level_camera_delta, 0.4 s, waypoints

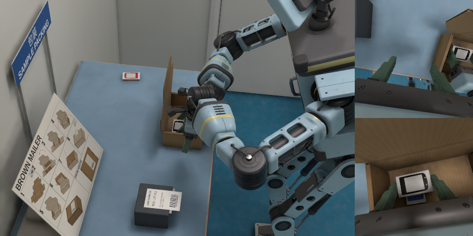R 51 1393 1424, -53 85 7, 11 -1 99, 73. L 71 1300 1258, -18 98 3, 12 0 99, 76. Base. Camera 1435, 2 69 72, 100 -3 0

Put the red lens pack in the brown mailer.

R500494500500500500515 L500500500 B500500500
